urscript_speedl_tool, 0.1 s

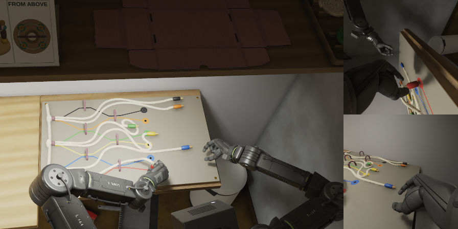R 318 1333 740, -56 82 -9, -15 0 99, 13, tips 13 22 105, 13 58 105, 5 36 62, -8 34 55, -18 33 50. L 128 1334 668, -19 64 75, -95 7 -30, 11, tips 13 -22 104, 13 -54 106, 5 -38 59, -8 -34 54, -18 -33 49. Base. Camera 1385, 12 82 56, 99 -14 0

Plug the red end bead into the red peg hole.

speedl(in_tool([0.000, 0.000, 0.000, 0.00, 0.00, 0.00]), a=5) # right
rq_move(215) # right
set_thumb([0.000, 0.000, 0.000]) # right
set_index([0.000, 0.000, 0.000]) # right
set_middle([0.000, 0.000, 0.000]) # right
set_ring([0.000, 0.000, 0.000]) # right
set_little([0.000, 0.000, 0.000]) # right
speedl(in_tool([-0.019, -0.014, -0.029, -0.28, 0.44, -0.41]), a=5) # left
rq_move(212) # left
set_thumb([-0.005, -0.010, 0.004]) # left
set_index([0.000, 0.000, 0.000]) # left
set_middle([0.000, 0.000, 0.000]) # left
set_ring([0.000, 0.000, 0.000]) # left
set_little([0.000, 0.000, 0.000]) # left
set_base([0.000, 0.000, 0.00])
